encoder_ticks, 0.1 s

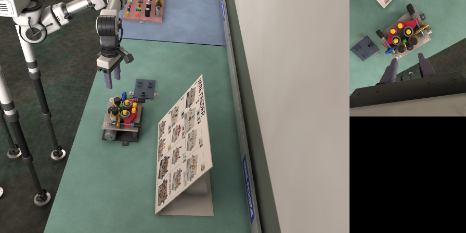R joints -21 112 78 105 67 95 -67, 617 -269 217, 3 -1 -100, -34 -94 0, 50. Torso joints 571. Base. Camera 832 -1269 1016, 2 72 -69, 100 4 7
1808,3319,2933,3240,2814,3129,1282,50,571,0,0,2048

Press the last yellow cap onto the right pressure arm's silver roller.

done
